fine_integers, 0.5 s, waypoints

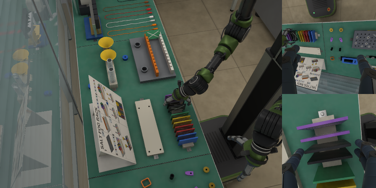R 383 -121 60, -2 -17 -98, -98 20 -1, 118, tips 0 -68 146, 12 67 147, -12 67 147. L 366 339 371, 11 -26 -96, 24 94 -23, 126, tips 0 75 145, 12 -74 147, -12 -74 147. Base. Camera 807 560 1299, -17 -54 -83, -95 30 0
38260,-12062,6021,19043,-23275,1834,11781,0,-6809,14574,1152,6682,14675,-1152,6682,14670,36644,33911,37139,3434,29615,-3795,12610,0,7518,14543,1152,-7407,14654,-1152,-7407,14654,0,0,0

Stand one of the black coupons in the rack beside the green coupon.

38245,-12175,5844,19053,-23295,1838,11776,0,-6808,14577,1152,6680,14679,-1151,6686,14665,36659,33944,37130,3436,29616,-3802,12610,0,7519,14542,1151,-7410,14652,-1151,-7410,14652,2,9,-1
